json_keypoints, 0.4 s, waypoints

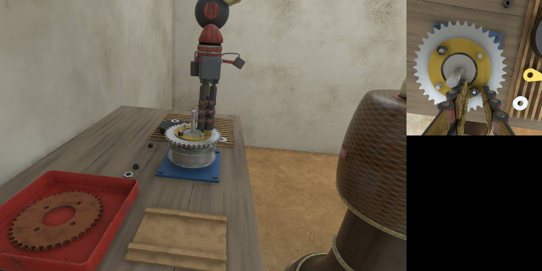R 621 140 128, 0 0 -100, 37 -93 0, 22. Camera 465 744 356, 23 -89 -40, -96 -28 6
{"arm": {"points": [621.7, 140.0, 248.3, 613.5, 159.7, 128.4, 629.0, 120.3, 128.3]}}

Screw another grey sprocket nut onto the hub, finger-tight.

{"arm": {"points": [622.2, 139.6, 248.3, 601.5, 147.5, 128.5, 641.1, 132.6, 128.2]}}
